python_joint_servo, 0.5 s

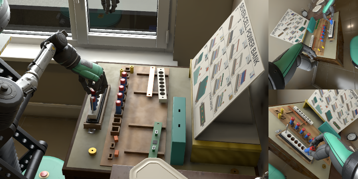R joints 68 38 -94 125 26 -79 82, 385 -17 911, 0 0 -100, 98 20 0, 10, tips 15 34 124, 24 58 125, 6 59 125, -10 43 56, -22 42 51. L joints -19 63 32 117 94 -78 -39, 373 360 1022, 0 0 -100, -62 78 0, 13, tips 15 -33 124, 24 -61 126, 6 -61 125, -10 -41 66, -22 -39 59. Torso joints 326. Base. Camera 626 -1024 1714, -8 79 -61, 99 11 0
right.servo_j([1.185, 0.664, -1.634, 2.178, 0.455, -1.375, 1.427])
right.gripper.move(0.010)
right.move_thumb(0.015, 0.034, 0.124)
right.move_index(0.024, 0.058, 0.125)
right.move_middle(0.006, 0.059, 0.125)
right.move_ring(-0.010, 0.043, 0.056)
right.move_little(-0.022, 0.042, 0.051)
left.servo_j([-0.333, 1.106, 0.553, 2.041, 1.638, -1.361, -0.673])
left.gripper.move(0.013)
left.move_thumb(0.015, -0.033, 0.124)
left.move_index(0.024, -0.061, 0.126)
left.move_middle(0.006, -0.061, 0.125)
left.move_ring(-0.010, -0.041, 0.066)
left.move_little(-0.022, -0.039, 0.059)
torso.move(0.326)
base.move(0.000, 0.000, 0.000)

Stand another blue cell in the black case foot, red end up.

right.servo_j([1.178, 0.658, -1.667, 2.154, 0.426, -1.348, 1.446])
right.gripper.move(0.000)
right.move_thumb(0.017, 0.046, 0.120)
right.move_index(0.023, 0.052, 0.123)
right.move_middle(0.006, 0.053, 0.122)
left.servo_j([-0.334, 1.105, 0.552, 2.041, 1.638, -1.360, -0.673])
left.move_little(-0.021, -0.039, 0.059)
